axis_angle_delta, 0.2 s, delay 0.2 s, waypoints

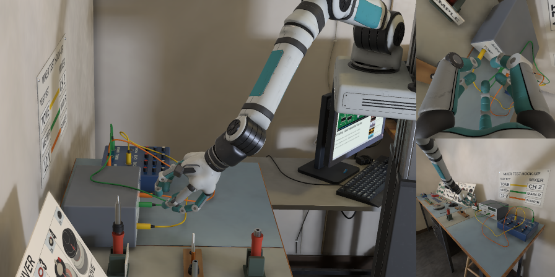R 533 534 139, 68 -11 -73, -1 -99 14, 38, tips 0 -27 147, 26 -8 147, 16 22 146, -16 22 147, -26 -8 147. Camera 243 1944 853, 13 -92 -36, -99 -16 5

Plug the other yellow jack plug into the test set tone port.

position: -6.1 -0.4 5.3; rotation: -0.20 0.12 -0.97 1.2; gripper: 4.8; thumb: 0.0 -0.6 0.0; index: 0.6 -0.2 0.0; middle: 0.4 0.5 0.0; ring: -0.4 0.5 0.0; little: -0.6 -0.2 0.0
